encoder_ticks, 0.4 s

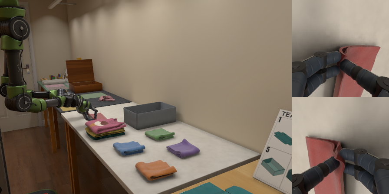R joints -34 -9 95 -62 -37 -111, 515 -45 38, 50 -1 -87, -87 -1 -50, 0, tips 0 -9 142, 12 8 143, -12 7 144. L joints -12 -16 101 -41 -20 -134, 517 166 37, 50 -1 -87, 87 5 50, 0, tips 0 7 142, 12 -7 144, -12 -8 144. Torso joints 694. Base. Camera 57 -1664 538, 47 86 -21, 88 -48 -3
1659,1942,3130,1346,1631,779,0,0,-9,142,12,8,143,-12,7,144,1909,1864,3197,1585,1819,518,0,0,7,142,12,-7,144,-12,-8,144,694,0,0,2048

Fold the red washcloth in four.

1648,1933,3126,1313,1628,815,0,0,15,127,12,-10,135,-12,-11,135,1904,1853,3194,1540,1828,562,0,0,-15,128,12,10,135,-12,10,134,694,0,0,2048
